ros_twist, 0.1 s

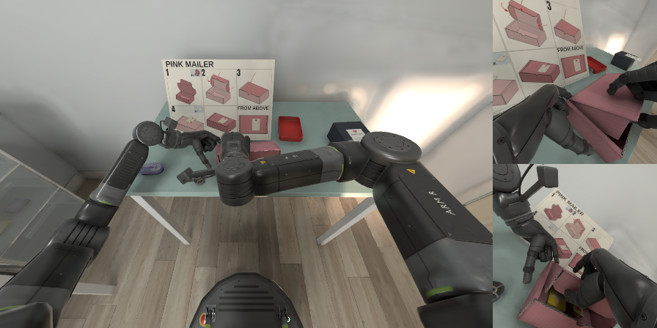R 505 50 891, 48 3 -88, 87 6 48, 23, tips 15 21 124, 15 75 125, 6 43 75, -10 40 66, -22 39 59. L 555 107 832, -28 -65 -71, -92 39 0, 69, tips 15 12 123, 15 -99 125, 6 -44 75, -10 -41 66, -21 -39 60. Base. Head 0 42. Camera 151 1 1269, 63 0 -77, 0 -100 0

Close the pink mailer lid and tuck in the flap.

right_twist: {linear: {x: -0.024, y: -0.001, z: -0.043}, angular: {x: -0.01, y: -0.21, z: 0.00}}
right_gripper: {position: 0.009}
right_thumb: {thumb_x: 0.000, thumb_y: 0.000, thumb_z: 0.000}
right_index: {index_x: 0.000, index_y: 0.000, index_z: 0.000}
right_middle: {middle_x: 0.000, middle_y: 0.000, middle_z: 0.000}
right_ring: {ring_x: 0.000, ring_y: 0.000, ring_z: 0.000}
right_little: {little_x: 0.000, little_y: 0.000, little_z: 0.000}
left_twist: {linear: {x: 0.000, y: 0.000, z: 0.000}, angular: {x: 0.00, y: 0.00, z: 0.00}}
left_gripper: {position: 0.065}
left_thumb: {thumb_x: 0.000, thumb_y: 0.000, thumb_z: 0.000}
left_index: {index_x: 0.000, index_y: 0.000, index_z: 0.000}
left_middle: {middle_x: 0.000, middle_y: 0.000, middle_z: 0.000}
left_ring: {ring_x: 0.000, ring_y: 0.000, ring_z: 0.000}
left_little: {little_x: 0.000, little_y: 0.000, little_z: 0.000}
cmd_vel: {linear: {x: 0.000, y: 0.000}, angular: {z: 0.00}}
head: {pan: 0.00, tilt: 0.00}
